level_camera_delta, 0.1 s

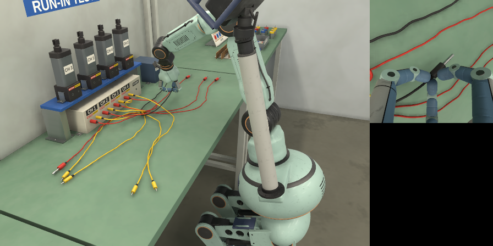R -72 578 1388, 11 91 39, 96 -20 20, 10, tips 0 -11 132, 18 10 131, -7 5 132. Base. Camera 631, -1 48 88, 100 3 0

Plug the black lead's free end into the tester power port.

R488490498491475501490t500503498i498499499m503497497 B500500500
